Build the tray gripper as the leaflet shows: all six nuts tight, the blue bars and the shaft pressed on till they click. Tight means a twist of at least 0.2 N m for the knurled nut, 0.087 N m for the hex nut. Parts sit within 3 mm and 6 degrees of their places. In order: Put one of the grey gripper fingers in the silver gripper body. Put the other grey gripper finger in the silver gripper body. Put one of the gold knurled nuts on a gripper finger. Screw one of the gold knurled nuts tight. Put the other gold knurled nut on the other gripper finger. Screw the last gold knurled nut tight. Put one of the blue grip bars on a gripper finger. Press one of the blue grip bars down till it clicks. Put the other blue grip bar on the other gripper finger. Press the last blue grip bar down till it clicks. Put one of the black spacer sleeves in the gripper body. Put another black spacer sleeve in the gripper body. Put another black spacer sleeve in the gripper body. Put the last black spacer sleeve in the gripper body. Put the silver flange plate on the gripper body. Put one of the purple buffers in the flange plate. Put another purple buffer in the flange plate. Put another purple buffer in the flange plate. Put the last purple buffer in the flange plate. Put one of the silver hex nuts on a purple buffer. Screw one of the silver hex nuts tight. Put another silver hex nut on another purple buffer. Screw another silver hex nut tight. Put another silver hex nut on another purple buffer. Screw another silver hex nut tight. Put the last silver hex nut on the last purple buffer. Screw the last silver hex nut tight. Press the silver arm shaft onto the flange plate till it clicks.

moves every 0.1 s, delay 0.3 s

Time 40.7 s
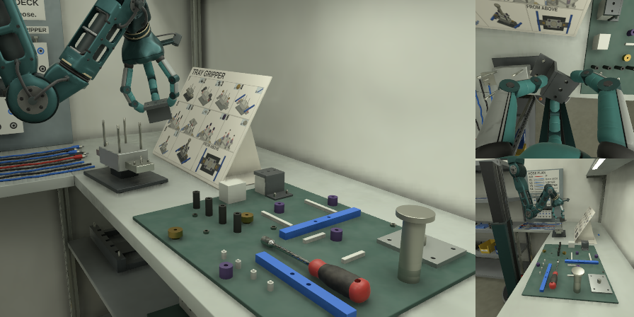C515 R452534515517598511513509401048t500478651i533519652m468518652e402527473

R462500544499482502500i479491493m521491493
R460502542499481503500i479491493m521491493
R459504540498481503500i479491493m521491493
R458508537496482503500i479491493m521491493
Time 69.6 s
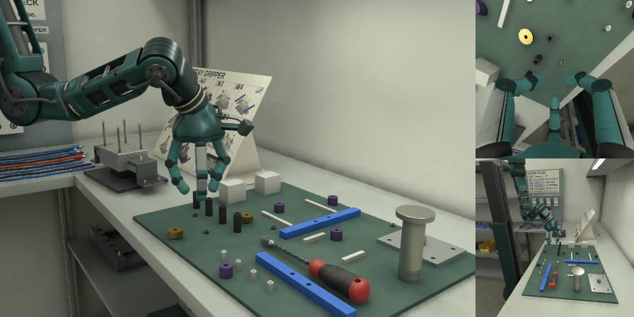C515 R481567452500600500422500438042t500471653i525514652m475515653e406526460

hold
R500500500500500500500
hold
hold
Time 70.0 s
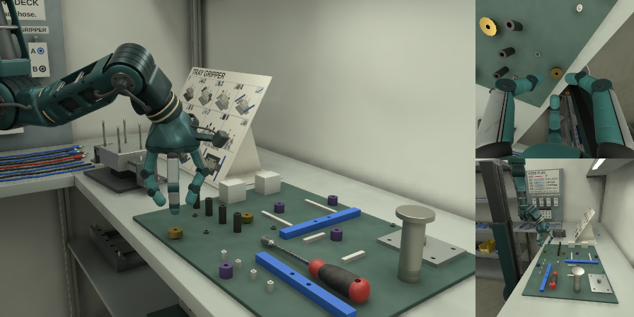C515 R472569443500600500418500443042t500471653i525514652m475515653e399527459

R500501500500495500500
R500503500500489500500
R500505500500485500500
R500505499500484500500
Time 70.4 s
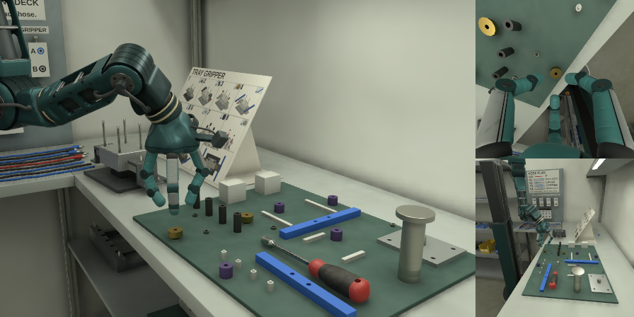C515 R472569443500600500418500443042t500471653i525514652m475515653e399527459

R500505499500484500500
R500506499500484500500
R500510500500485500500
R499516500500488500500
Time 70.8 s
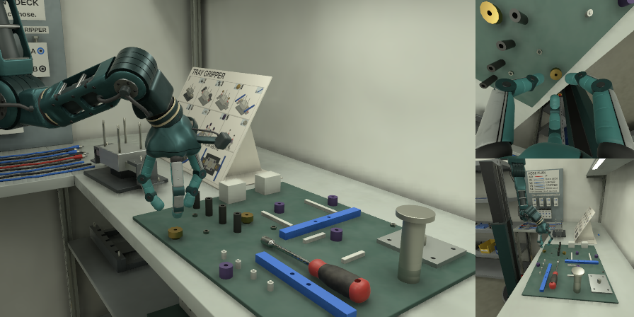C515 R472570443500600500430500428042t500471653i525514652m475515653e401527458

R500520500500493500500
R500521500
R500517500
R499513500
